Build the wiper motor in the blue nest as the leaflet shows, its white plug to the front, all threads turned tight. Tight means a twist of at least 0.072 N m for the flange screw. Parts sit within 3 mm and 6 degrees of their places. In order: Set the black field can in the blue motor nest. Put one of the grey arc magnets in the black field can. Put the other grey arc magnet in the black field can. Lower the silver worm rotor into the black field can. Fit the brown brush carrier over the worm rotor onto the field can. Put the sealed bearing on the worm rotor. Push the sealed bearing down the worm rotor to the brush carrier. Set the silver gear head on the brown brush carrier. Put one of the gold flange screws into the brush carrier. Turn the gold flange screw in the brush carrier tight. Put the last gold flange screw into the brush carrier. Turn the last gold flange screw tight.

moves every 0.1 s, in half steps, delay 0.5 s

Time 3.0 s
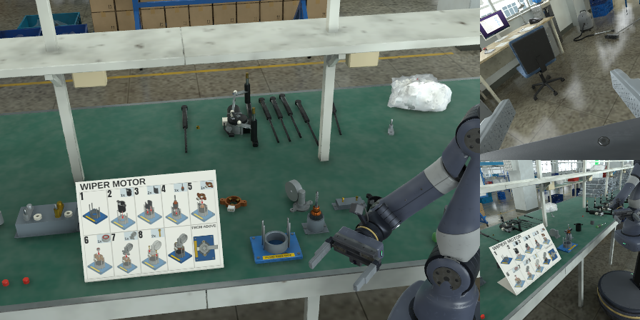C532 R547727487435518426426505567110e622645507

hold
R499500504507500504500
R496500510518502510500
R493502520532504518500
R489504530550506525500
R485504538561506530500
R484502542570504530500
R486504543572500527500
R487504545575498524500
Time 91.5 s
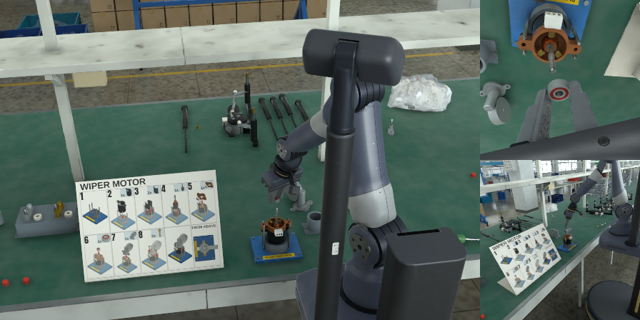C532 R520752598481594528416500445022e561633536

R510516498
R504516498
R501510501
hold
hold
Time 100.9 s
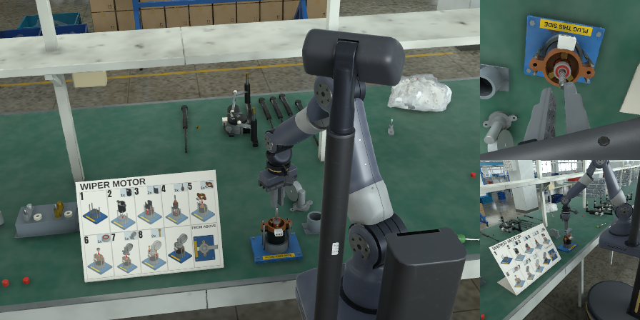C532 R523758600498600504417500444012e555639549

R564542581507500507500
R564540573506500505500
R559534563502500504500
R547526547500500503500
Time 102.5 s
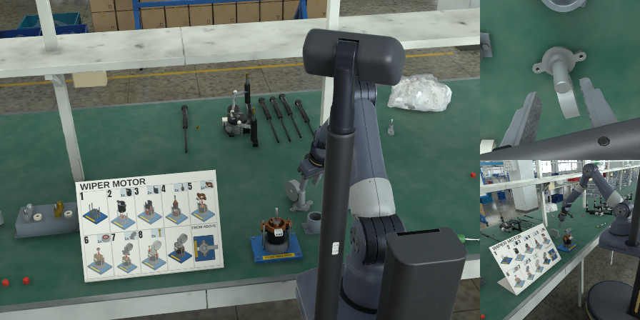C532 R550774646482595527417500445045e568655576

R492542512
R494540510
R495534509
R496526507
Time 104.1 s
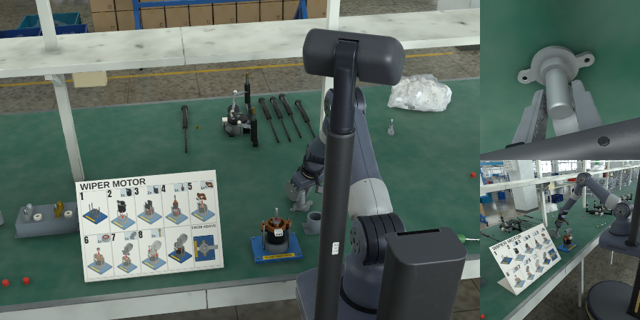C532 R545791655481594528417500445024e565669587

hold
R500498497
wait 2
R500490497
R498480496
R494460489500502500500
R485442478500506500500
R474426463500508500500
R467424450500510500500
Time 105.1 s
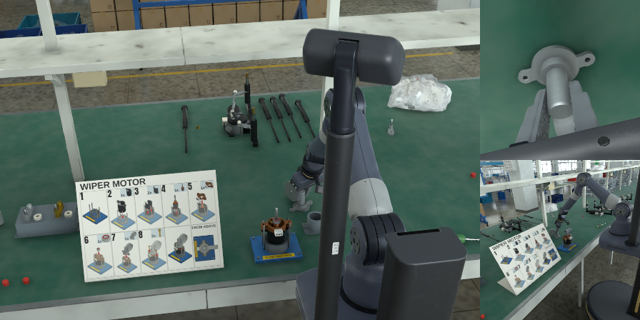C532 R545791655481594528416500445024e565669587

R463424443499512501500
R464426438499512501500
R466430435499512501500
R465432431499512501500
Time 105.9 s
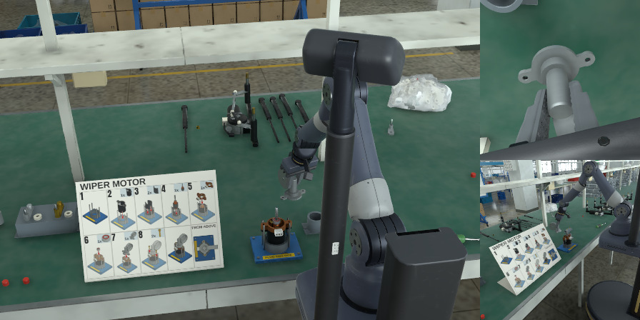C532 R536767640484594529411499454024e561650569

R475468408500518500500
R479480406500518500500
R486488410500518500500
R489490418500518500500
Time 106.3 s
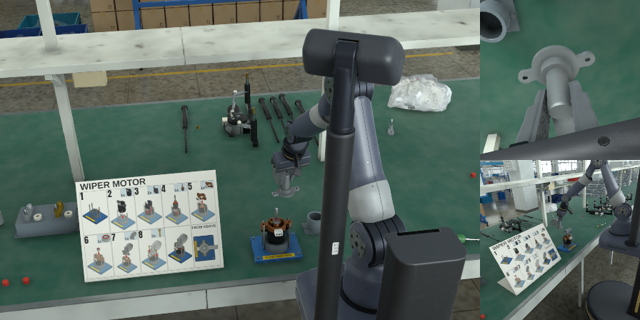C532 R529754625487595530407499464024e560639552

R495492439500514500500
R498496460500508500500
R500498482
hold
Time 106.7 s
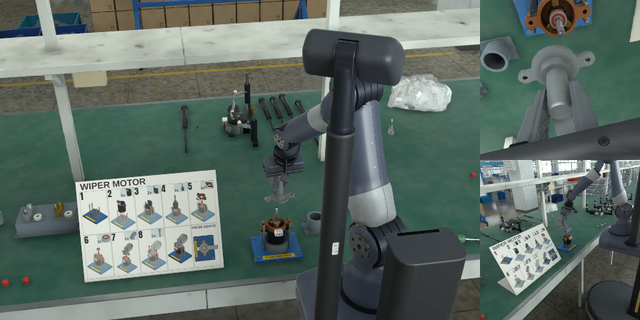C532 R523747605492594532403500476024e561633536

hold
hold
hold
hold
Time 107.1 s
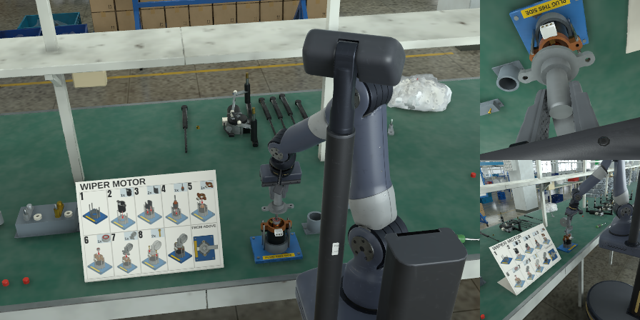C532 R522746592496594533401500486024e563630528

R501498501
hold
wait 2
R503500511
R503504524
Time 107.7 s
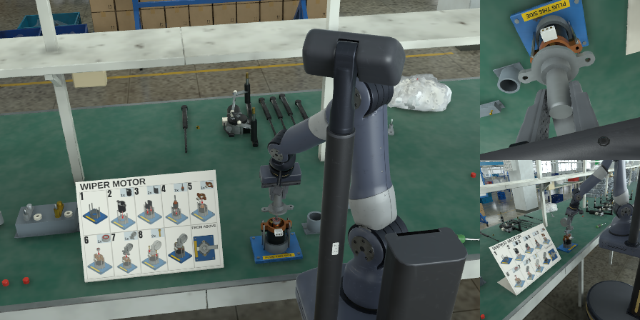C532 R522746591496594533401500486024e563630528

R501512535501502501500
R499520537
R501524523
R502522507
R501512499
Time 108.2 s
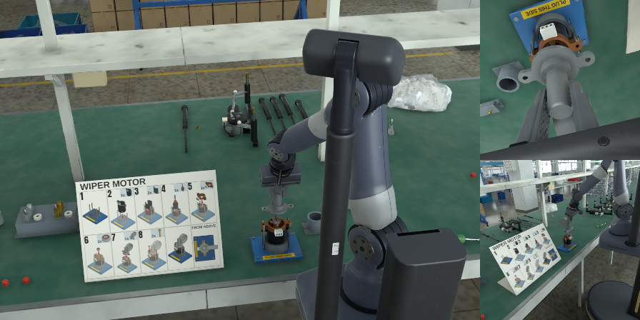C532 R522746593496594533401500486024e563630528

hold
hold
hold
R501502499500498500500
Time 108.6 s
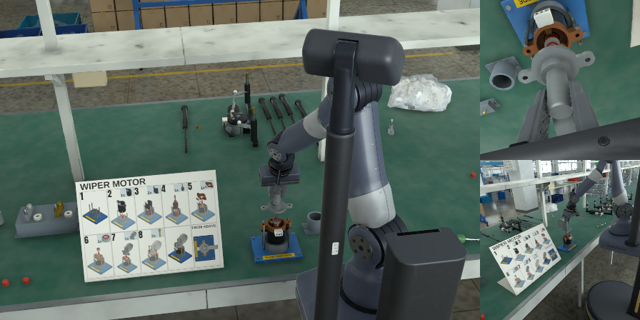C532 R522751599496594533401500487024e559633535

R501506499
R501508499
R503508500
R503510500
R501510499
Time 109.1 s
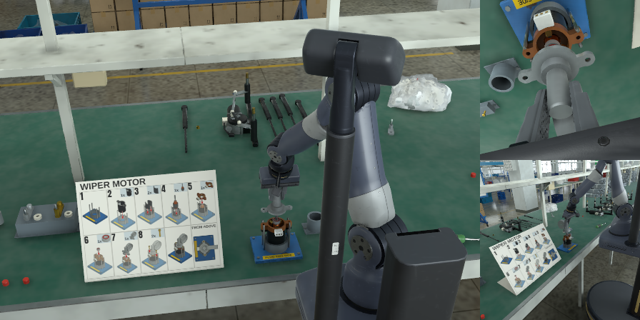C532 R521752599495594534401500487024e558633536

R501510499
R501508499
R503510500
R501510499
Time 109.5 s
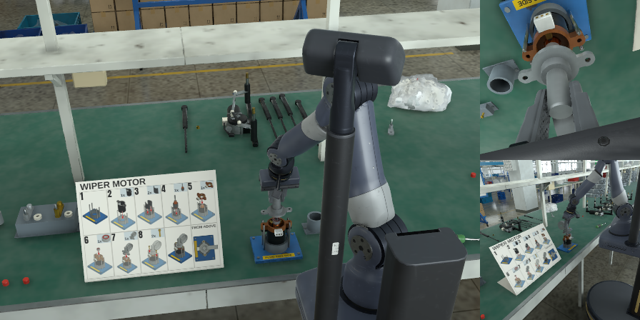C532 R521754599495594533401500486024e557634537

R501510499
R501508499
R503508500
R503508500
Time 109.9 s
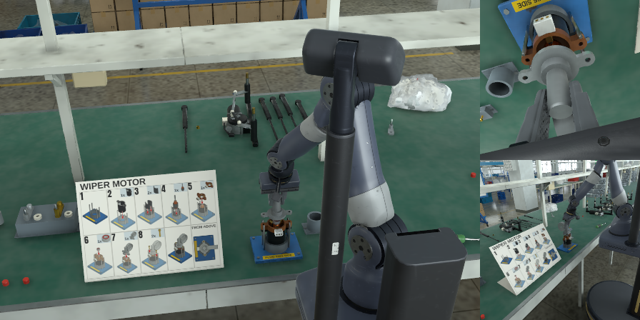C532 R521756599495594533401500486024e556634539

R501510499
R501510499
R501510499
R503508500
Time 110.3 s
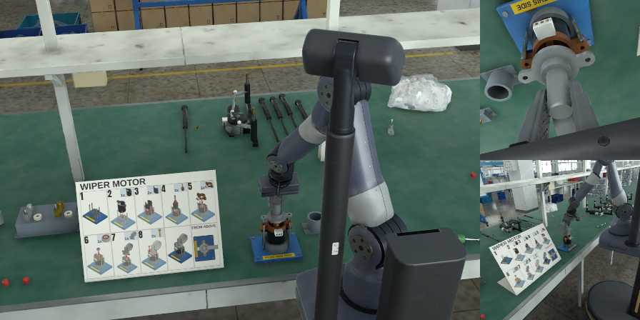C532 R521759599495594533401500486024e555635540

R503508500
R501510499
R501510499
R501510499
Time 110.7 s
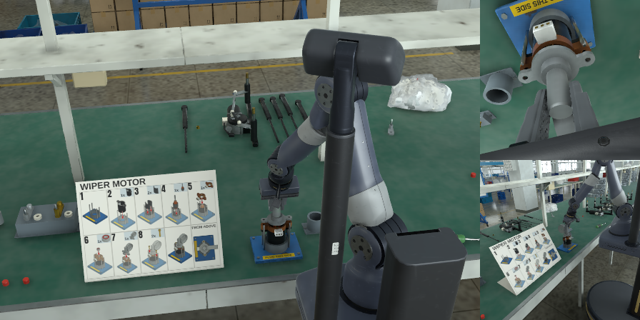C532 R521761599495594533401500486024e553636542

R503508500
R501512499
R501498499
hold
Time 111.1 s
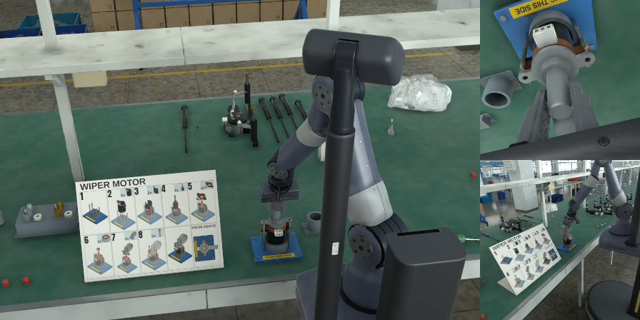C532 R521764599495594533401500486024e552637544

hold
hold
hold
hold
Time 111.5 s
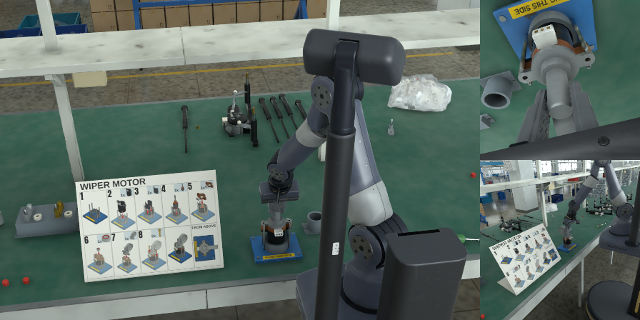C532 R521764599495594534401500486024e551638545

R503500500500500500512
hold
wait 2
R501496499
R501486499
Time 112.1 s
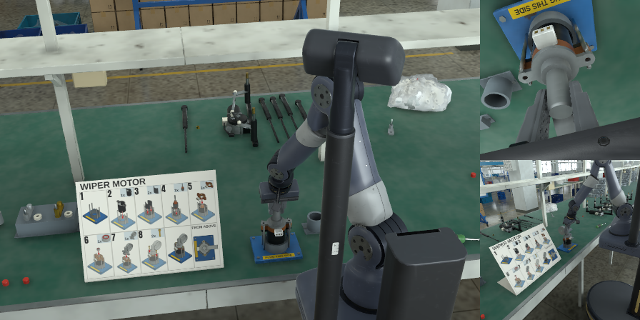C532 R521764599495594533401500486024e552638544

R501472499
R501448501
R504432504499500501500
R519438527497502503500
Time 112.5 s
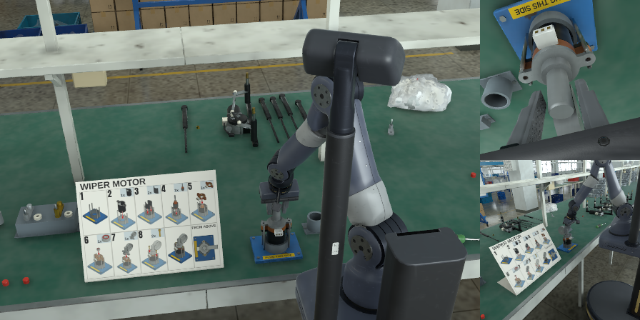C532 R522764599495594533401500486036e552638545

R536458556496506504486
R548484575496508507500
R556504579498508509500
R564518578499508507500
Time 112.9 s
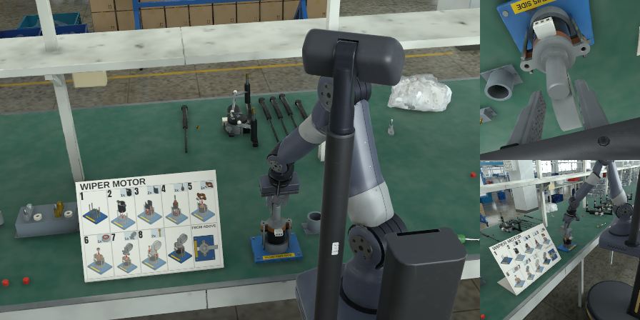C532 R521756599495594533401500486036e555635540

R568522574499508504500
R574524574500508503500
R576524568503508500500
R579528562503510497500
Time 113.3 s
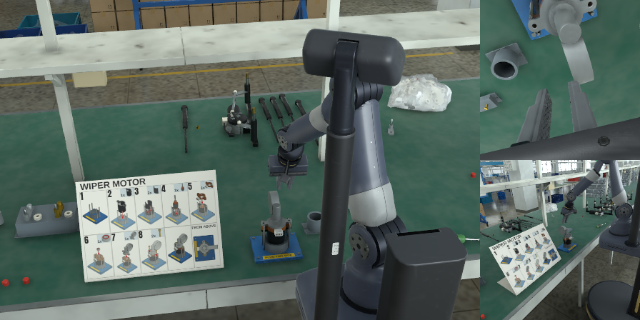C532 R529749611492595531401495490022e561634540

R580530555498510496500
R582534552496508496500
R584540547491508495500
R586544542487508494500
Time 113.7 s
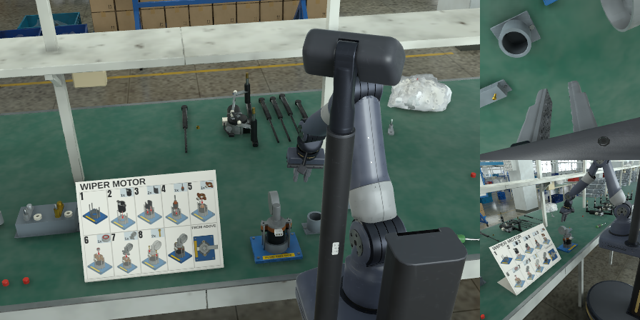C532 R543754628491595530400491496022e565638552

R586546536483508495500
R587550532479508497500
R585552527477508499500
R582548522477508499500
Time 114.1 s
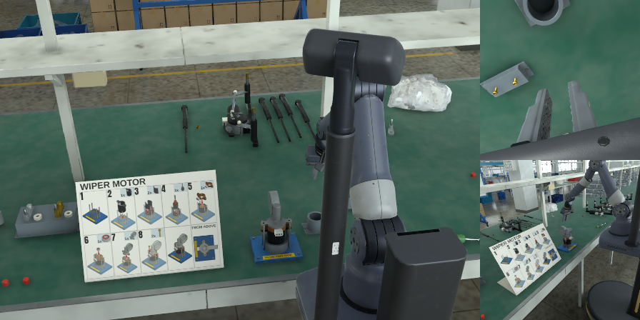C532 R561762640495596529400494503022e570644564

R575542515480506498500
R556532509484504500500
R537520506492502501500
R520508502494502500500
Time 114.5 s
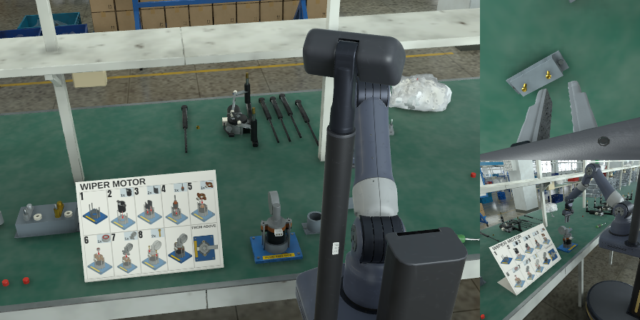C532 R579772649499599515400498509022e577655577

hold
hold
hold
hold
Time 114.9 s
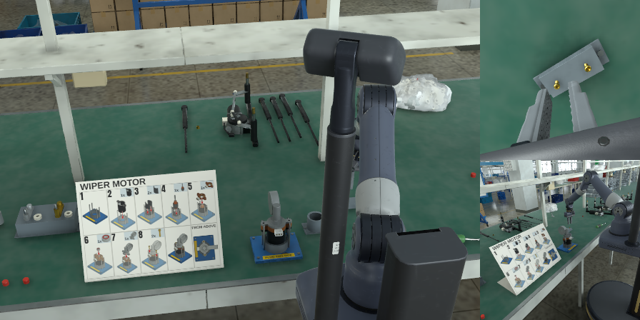C532 R593781652499600501401499513022e585668587

hold
R497498497
hold
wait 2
R500510503503500500500
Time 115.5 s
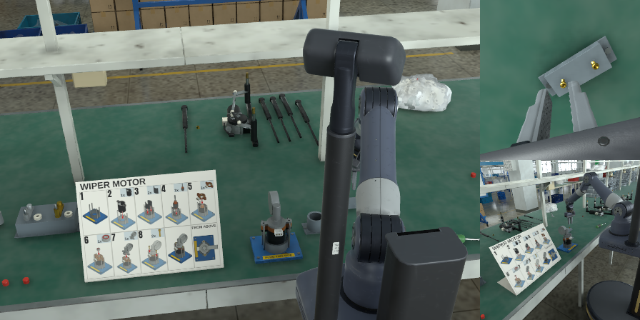C532 R595781653499600499401500514022e587670588

R502524507
R502538510501498499500
R502544510
R500540506
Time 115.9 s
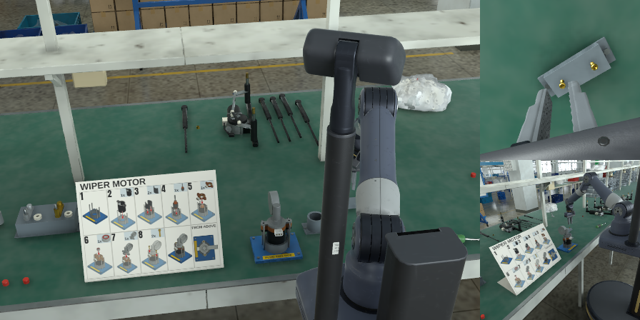C532 R594781652499600499401500514022e587670588

R500526500
R500512497501500501500
R500504497
hold
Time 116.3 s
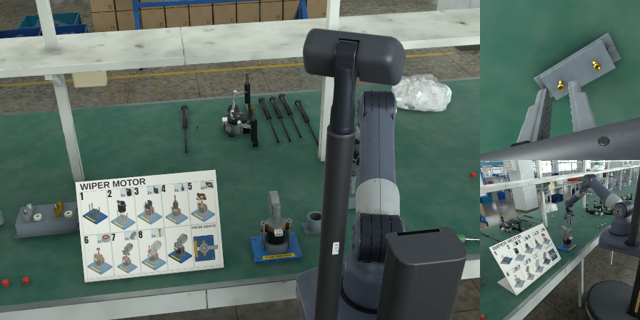C532 R594788654500600500401500513022e587673590

R500498497500500500478
hold
R500498500
hold
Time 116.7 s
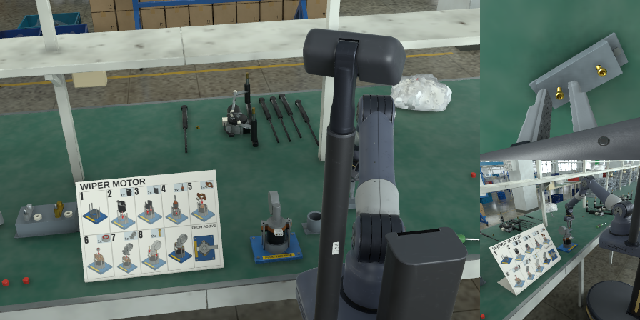C532 R594793655500600501401500513022e587678593

hold
hold
hold
hold
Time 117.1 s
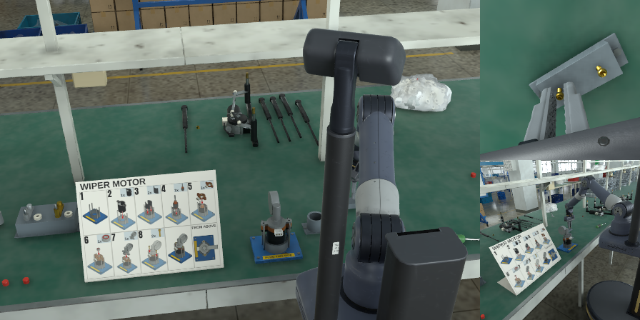C532 R594793655500600501401500513008e587677593

R500492497
R500482497
R501468499
R499456499
R488432495503496500500
R472414489506490500500
R449412479510482498500
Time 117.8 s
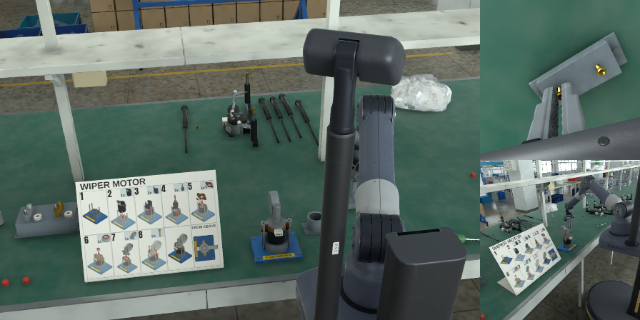C532 R594792655500600501401500513007e587677593

R429428472515476498500
R419448465518472497500
R418466460517472499500
R414474453517468499500
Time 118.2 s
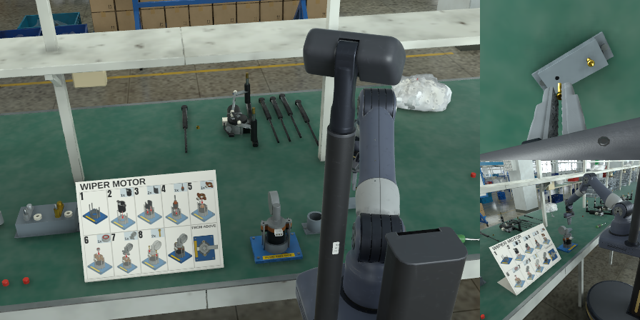C532 R593780655500600502401500511007e586671589

R413474447517466499500
R416474441511466499500
R418474435507466498500
R421474430503464497500
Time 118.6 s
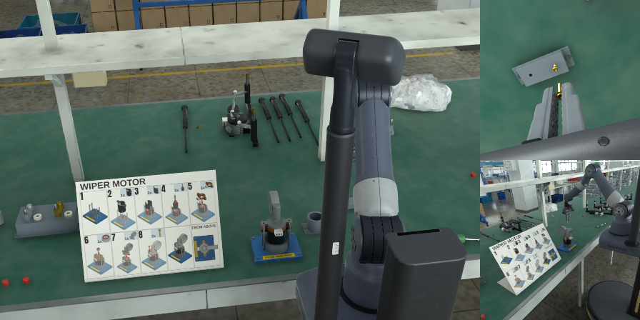C532 R578767648500599514400501493007e578655578

R426474426497464497500
R433474425490466496500
R439476424487466494500
R449478425483468493500
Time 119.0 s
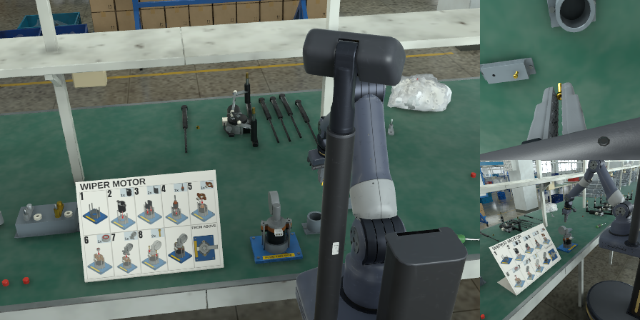C532 R559762636496597524405504468007e570645566

R456478426483470493500
R460480427483470493500
R468482434483472493500
R477486450486480495500
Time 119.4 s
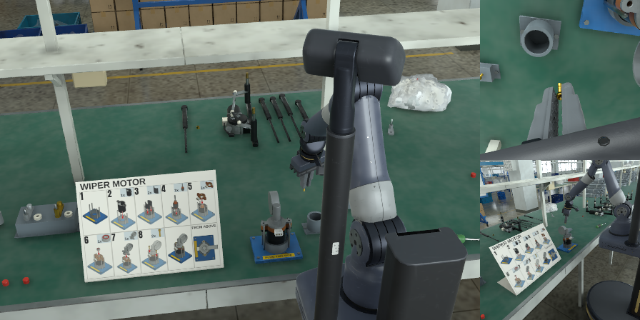C532 R543756620494598519417506444007e565639554

R488490468490488496500
R496494483
R500498494
R501500499500498500500
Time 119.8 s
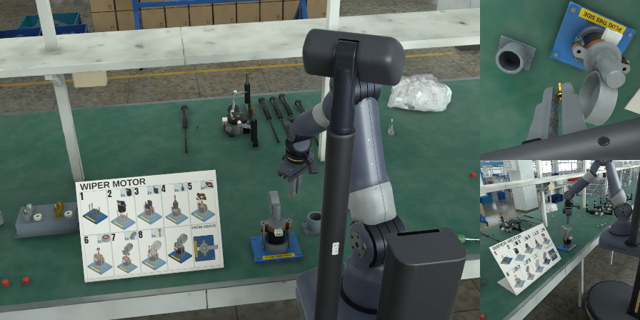C532 R534752604497600506433503426007e562636546

hold
hold
hold
hold
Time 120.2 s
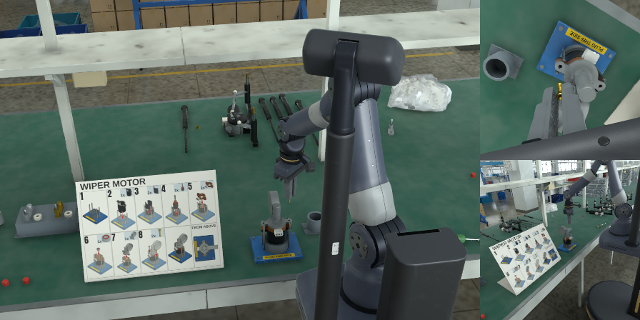C532 R531750598500600500439500421007e561635543

hold
R503500500
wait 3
R501518499
R503538497
R503552497
R501554499
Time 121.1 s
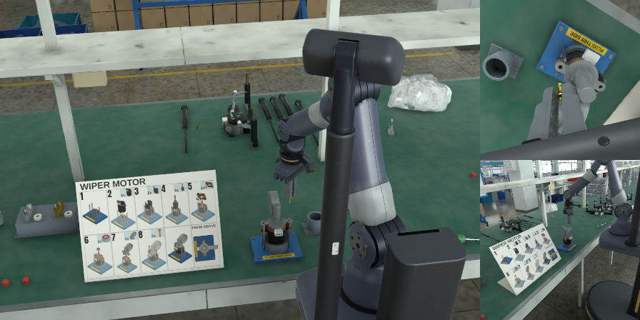C532 R532750598500600500439500420007e561635543

R501546499
R501530499
R501514499
R501504499
hold
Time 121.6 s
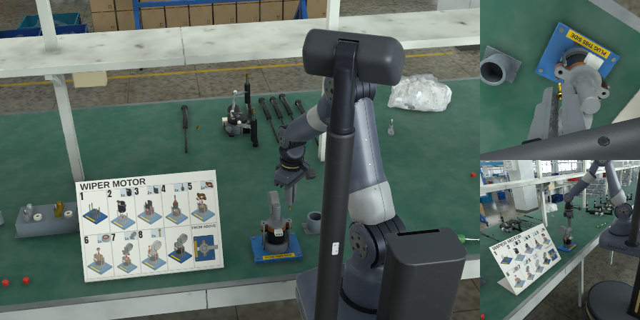C532 R532757598500600500439500420007e559637548

hold
hold
R501502499
R500508500
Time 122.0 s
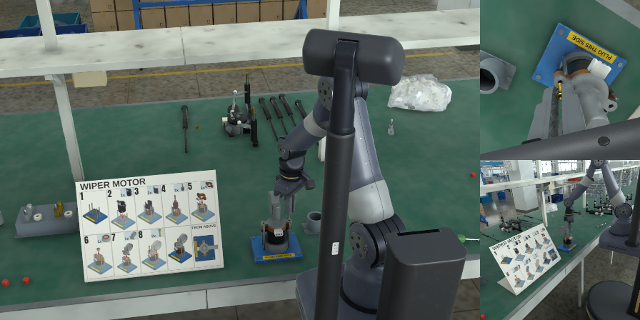C532 R532765598500600500439500420007e556640552

R500510500
R501510499
R501510499
R501510499
R501510499
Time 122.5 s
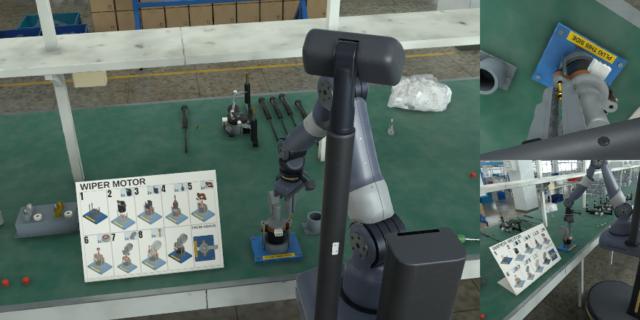C532 R532765598500600500439500420007e556640552

R501510499
R501510499
R501510499
R501510499
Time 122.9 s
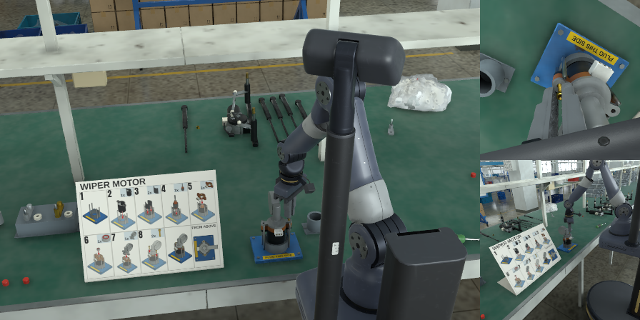C532 R531768598500600500439500420007e555641554

R501510499
R501508499
R501498499
hold
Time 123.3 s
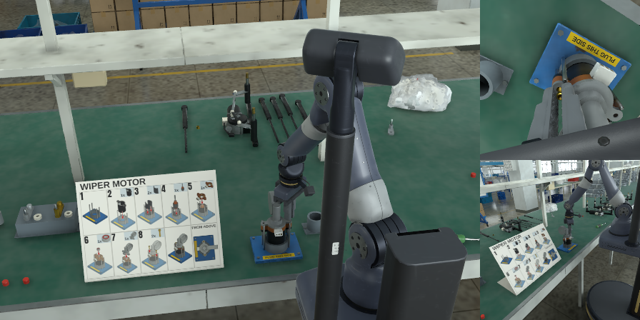C532 R531770598500600500439500420007e554642556

hold
hold
hold
hold
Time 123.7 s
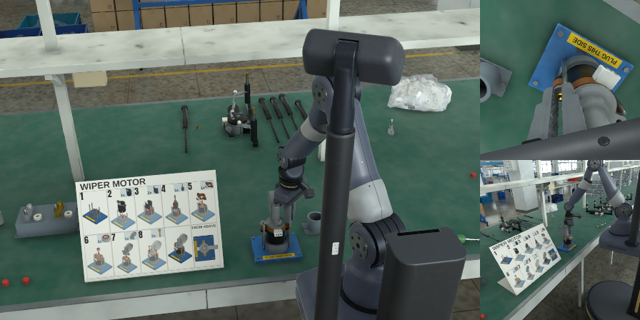C532 R531772598500600500439500420008e553643557

hold
R501498499
R500496497500502497500
R500500497
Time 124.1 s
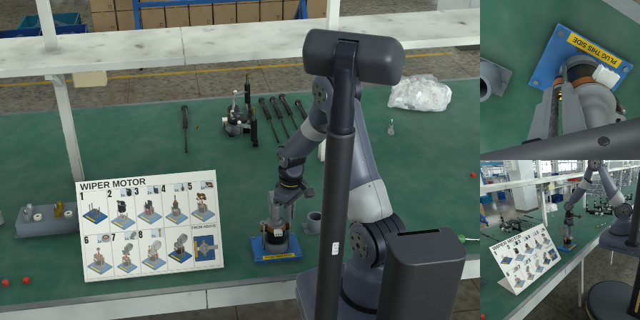C532 R531772598500600500439500420007e554643557

R501506499500500500500
R503508500
R501508499
R501498499
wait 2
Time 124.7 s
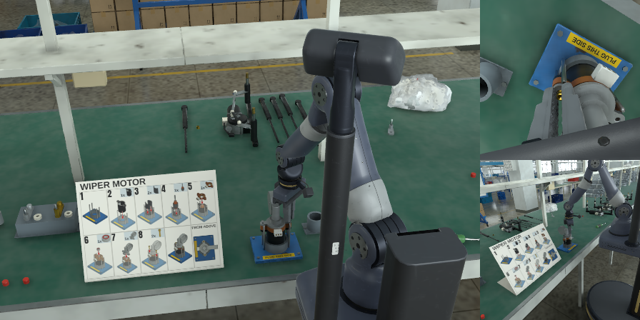C532 R531771598501600500439501421007e553643557

hold
hold
hold
R501500501
